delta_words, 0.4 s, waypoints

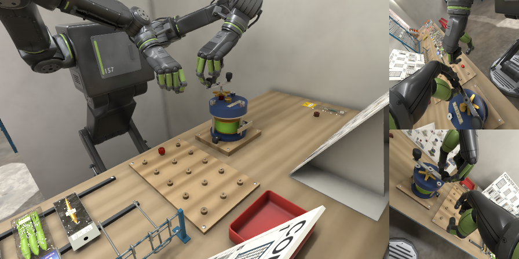R -82 234 644, 0 100 0, 73 0 -69, 13, tips 18 27 106, 18 67 108, 6 43 74, -10 40 66, -22 39 60. L 32 203 649, -7 100 6, 82 2 57, 12, tips 15 -34 124, 24 -61 125, 7 -61 124, -10 -43 56, -22 -42 50. Base. Camera 408, -3 49 87, 100 7 0

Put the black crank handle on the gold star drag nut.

R up 1 open 1t500499500i500501500m500500500r500500500l500500499 L right 3 up 2 near 3 tipaway 1 ccw 1 tipright 1 close 12t504479492i498511496m499509496r500500500l500500500 B500500500
